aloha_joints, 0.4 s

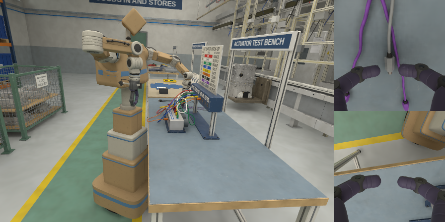R joints 114 61 -110 128 -84 9 48, 298 -362 240, -1 0 -100, -29 96 0, 22, tips 0 -20 130, 0 19 131. L joints 76 57 -114 76 -58 7 -128, 318 470 28, -12 -7 -99, 52 -86 0, 25, tips 0 21 130, 0 -21 131. Torso joints 595. Base. Camera 842 -1214 550, -35 88 -32, 92 39 5
[1.326, 1.004, -1.997, 1.332, -1.007, 0.120, -2.240, 0.20, 0.000, 0.021, 0.130, 0.000, -0.021, 0.131, 1.986, 1.067, -1.927, 2.232, -1.460, 0.161, 0.842, 0.18, 0.000, -0.020, 0.130, 0.000, 0.019, 0.131, 0.595, 0.000, 0.000, 0.000]

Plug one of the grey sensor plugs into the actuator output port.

[1.267, 0.981, -2.026, 1.277, -0.927, 0.127, -2.268, 0.17, 0.000, 0.019, 0.131, 0.000, -0.019, 0.131, 1.987, 1.067, -1.927, 2.233, -1.461, 0.162, 0.843, 0.18, 0.000, -0.020, 0.130, 0.000, 0.019, 0.131, 0.595, 0.000, 0.000, 0.000]
